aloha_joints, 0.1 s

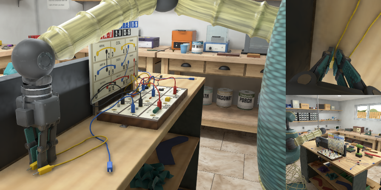R joints 108 -10 70 87 -70 -69 169, 587 354 898, 0 0 -100, -98 -19 0, 11. Torso joints 604. Base. Camera 52 684 1219, 57 -77 -27, -80 -60 2
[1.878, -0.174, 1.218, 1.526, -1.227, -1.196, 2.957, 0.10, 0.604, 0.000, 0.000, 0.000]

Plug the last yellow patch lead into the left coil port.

[1.894, -0.167, 1.228, 1.532, -1.212, -1.212, 2.921, 0.05, 0.605, 0.000, 0.000, 0.000]
